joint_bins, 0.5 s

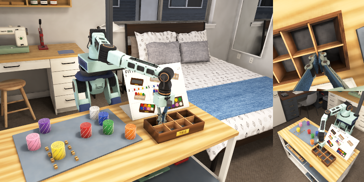R joints 19 92 81 56 -86 81 40, 679 96 821, 0 0 -100, -6 -100 0, 3. Torso joints 396. Base. Camera 1470 -558 1474, -77 48 -42, 51 86 4

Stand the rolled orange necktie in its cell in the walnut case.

128 128 128 128 128 128 128 33 128 128 128 128
